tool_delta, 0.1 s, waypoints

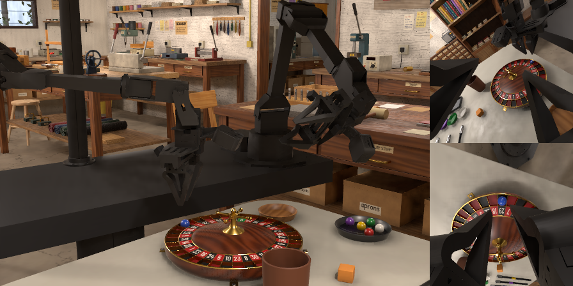R -59 314 930, 2 100 0, 28 0 96, 27. L 150 194 972, -82 18 -55, -28 69 66, 66. Camera 1198, 0 22 98, 100 0 0

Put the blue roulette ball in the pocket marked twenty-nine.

R509497480500502500539 L499500500500500500500
